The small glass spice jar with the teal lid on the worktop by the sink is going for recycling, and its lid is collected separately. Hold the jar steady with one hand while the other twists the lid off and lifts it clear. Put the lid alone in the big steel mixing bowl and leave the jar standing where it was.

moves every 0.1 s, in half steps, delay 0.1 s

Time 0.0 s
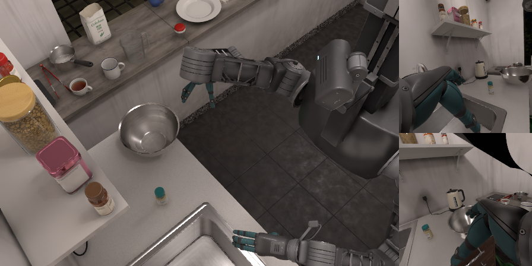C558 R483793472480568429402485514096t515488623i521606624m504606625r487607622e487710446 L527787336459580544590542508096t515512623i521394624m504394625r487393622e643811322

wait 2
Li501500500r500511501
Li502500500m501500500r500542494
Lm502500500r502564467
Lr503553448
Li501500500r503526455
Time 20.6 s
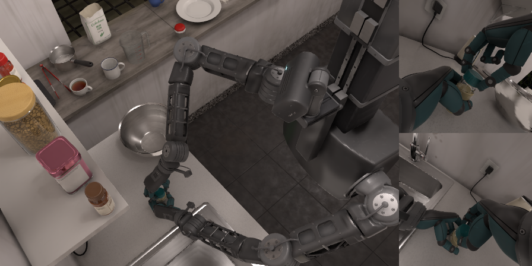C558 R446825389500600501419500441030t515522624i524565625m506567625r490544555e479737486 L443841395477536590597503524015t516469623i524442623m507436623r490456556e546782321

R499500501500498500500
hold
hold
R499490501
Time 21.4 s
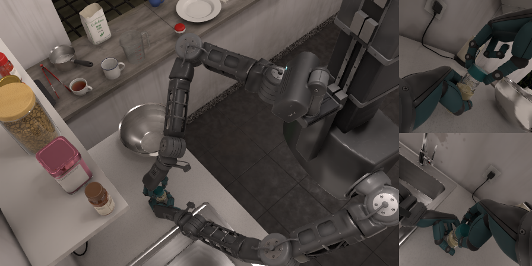C558 R445820390500600500422500437029t514522624i524566625m505567625r490544555e480736489 L443841395477536590597503524015t516469623i524442623m508436623r490456556e546782321

R492460558499506499500 Lt500501500i500499500m500499500r500500501
R490468568 Lt500503500i501497500m501497500r500500501
R488478572501504499500 Lt500504500i501496500m501495500r500499500
R487484573501504499500 Lt499518501i501480501m500482501r500502503
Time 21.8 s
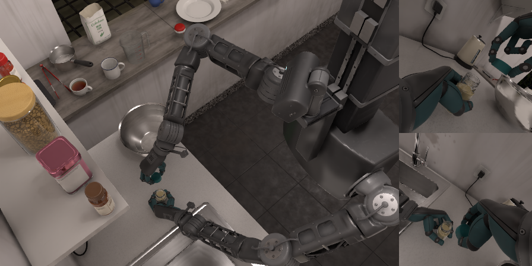C558 R443812401500600500420500440030t513522624i523566625m506567625r490544555e488736500 L443841395477536590597504524020t517472623i524439624m507434623r490456557e546782321

R486490575500504500500 Lt498528501i500471501m499472501r500501505
R484494576500504500500 Lt499521501i499477501m499480501r500503507
R487500576500506500500 Lt499510500m499492500r500502506
R487504576
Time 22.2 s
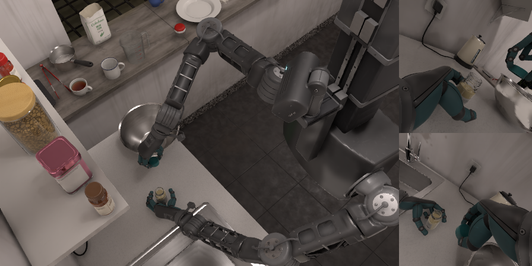C558 R440809417500600500418500442030t513522624i523566625m506567625r490544555e499740511 L443841396477536590597503524069t515495624i524413625m507409625r490458562e547782321

R487510576500504500500 Lt500499500r500501502
R486512575500504500500
R486516575501504499500 L501498499t500502500i500497500m500498500
R486520572501504499500t507539484 L505494485
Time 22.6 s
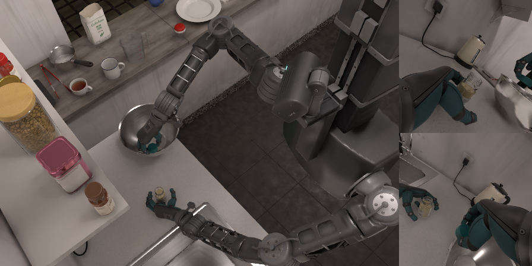C558 R437810433500600499417500445030t513522624i523566625m506567625r490544555e510744519 L443841396477536591597503524070t515496624i524411625m507410625r490460565e547782321

R486526572500504500500 L508486468499500499500e515502458
R486530569500504500500 L514472440493500498500
R487536568501504501500 L520456423487500498500
R490542562501504501500 L520442417479500495500
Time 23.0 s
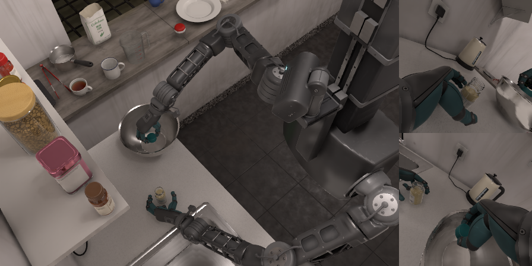C558 R434816448501600500415500447030t516522624i523566625m506567625r490544555e518746522 L445838389477537590597503524074t515498624i524408625m507408625r490460566e549782313

R490548556500504500500 L520434425472500494500
R490556551500504500500e497490500 L518436438466500494500
R492562544500504500500t502540484m500482492e489486497 L515440449465500492500
R495560530e479486492 L509444461463500491500
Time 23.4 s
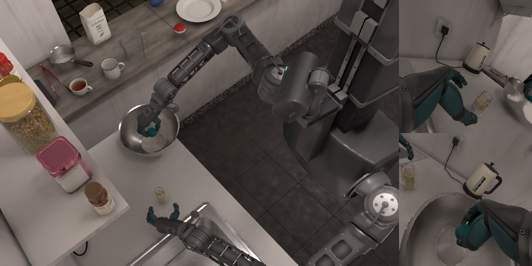C558 R432825459500600500414500450030t517522624i523566625m506566625r490544555e520746524 L449827373478555581597504524075t515498624i524408625m507408625r490460566e559779295

R495550515500502500500e478490491 L508448468466500491500
R498536507 L505462479475500494500
R500522503 L505476487482500495500
R501510501 L503490494
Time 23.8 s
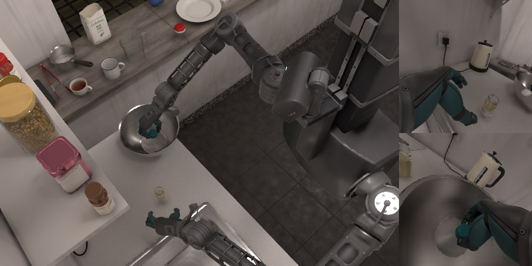C558 R431836463500600499413500451030t516522624i523566625m506567625r490544555e516744522 L451817365481573566597504524075t515498624i524408625m507408625r490460566e559771289

hold
hold
R500500500
hold
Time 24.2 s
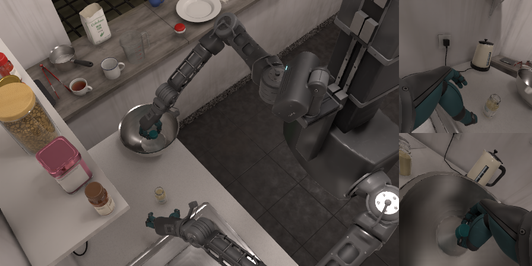C558 R431837464500600500413500451030t515522624i523566625m506567625r490544555e516744522 L451815365482576563597504523075t515498624i524408625m507408625r490460566e558769288

hold
R499510499
R499522499
R500532500501500501500
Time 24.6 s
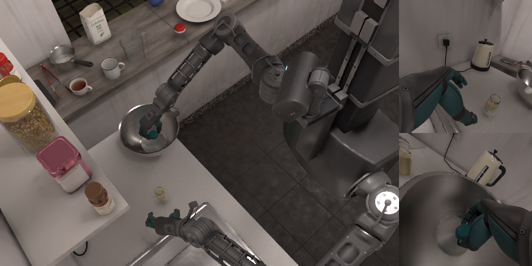C558 R431838464500600500413500451030t515522624i523566625m506567625r490544555e515744521 L451815365482576563597504523075t515498624i524408625m507408625r490460566e558769288

R500536500
R500530500
R499520499
R499510501
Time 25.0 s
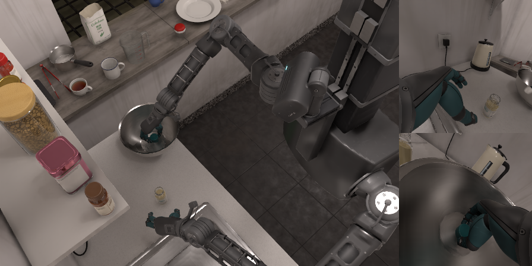C558 R431845463500600500413500451030t515522624i523566625m506567625r490544555e511744519 L451815365482576563597504523075t515498624i524408625m507408625r490460566e558769288

hold
hold
hold
Rt502530491i498484495m500486495
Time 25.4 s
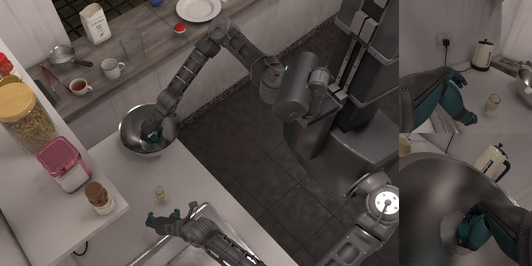C558 R431846464500600500413500451030t515522624i523566625m506567625r490544555e511744519 L451815365482576563597504523075t515498624i524408625m507408625r490460566e558769288

Rt500511498i499494499m500495499
Rt500499500i500501500m500501500
Rt500497500i500503500m500503500
Rt501496500i500505500m500505500
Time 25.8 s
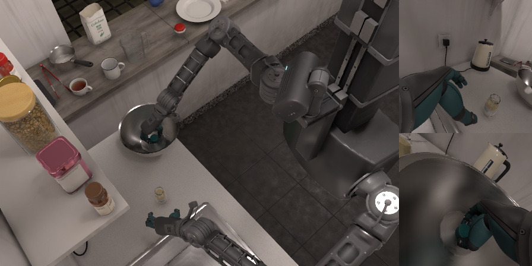C558 R431846464500600500413500451032t514520624i523567626m506568626r490544555e511744519 L451815365482576563597504523075t515498624i524408625m507408625r490460566e558769288

Rt501492500i500511500m500511500r500498504
Rt501495500m500509500r500499505
Rt500498500i500506500m500505500r500499505
R500498500t500498500i500505500m500505500r500499506
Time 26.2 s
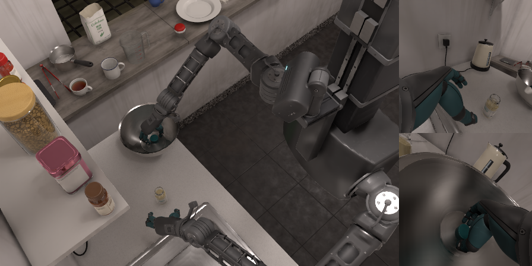C558 R431846464500600500413500451049t515513624i523577626m506577625r490542558e511744519 L451815365482576563597504523075t515498624i524408625m507408625r490460566e558769288

R500482500t500496500i500506500m500506500
R501462499r500498504
R504432499500500503500
R509410497501500504500r500499502
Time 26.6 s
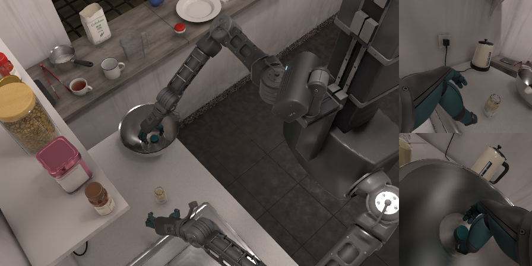C558 R431842464500600500413500451058t515510624i523584626m506584625r490541564e513744520 L451815365482576563597504523075t515498624i524408625m507408625r490460566e558769288

R514396498501498507500r500500501
R520394495503496511500
R528394495504496516500
R538398494504496518500
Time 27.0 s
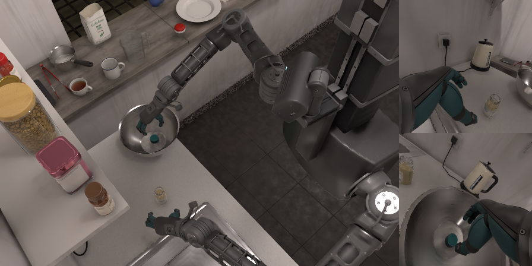C558 R433822463494600501414495450060t515509624i523584625m506584625r490540566e525742525 L451815365482575563597504523075t515498624i524408625m507408625r490460566e558769288

R547404494504496524500e587500519
R551414493504494527500e593504516
R545436493504494524500e578508509
R531458495502496517500e551494504
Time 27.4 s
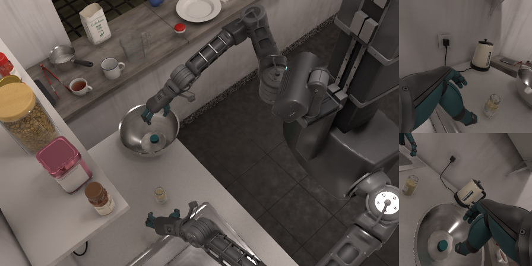C558 R442802462477597504417483447060t515509624i523584625m506584625r490540566e542742529 L451815365482576563597504523075t515498624i524408625m507408625r490460566e558769288

R514480498500498508500
R506494500
hold
hold
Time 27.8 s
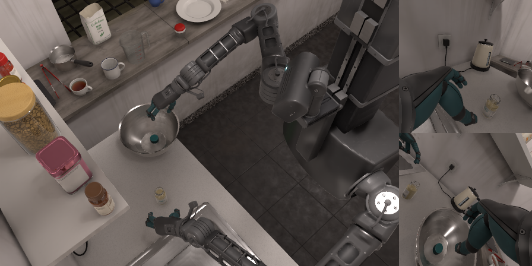C558 R446796462469595504420477445060t515509624i523584625m506584625r490540566e550741530 L451815365482576563597504523075t515498624i524408625m507408625r490460566e558769288

hold
hold
hold
hold
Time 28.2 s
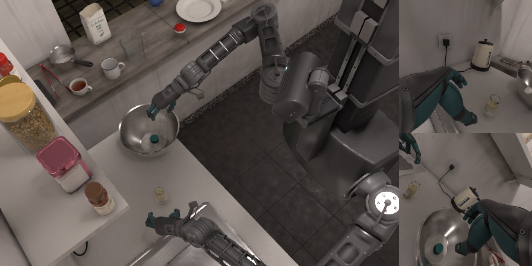C558 R446796461469595504420477445060t515509624i523584625m506584625r490540566e550741530 L451815365482576563597504523075t515498624i524408625m507408625r490460566e558769288

hold
hold
hold
hold
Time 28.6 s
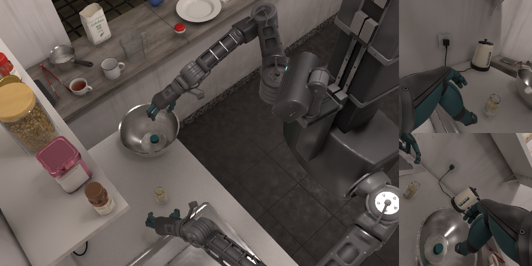C558 R446796461470595504420477445060t515509624i523584625m506584625r490540566e550741530 L451815365482576563597504523075t515498624i524408625m507408625r490460566e558769288

done
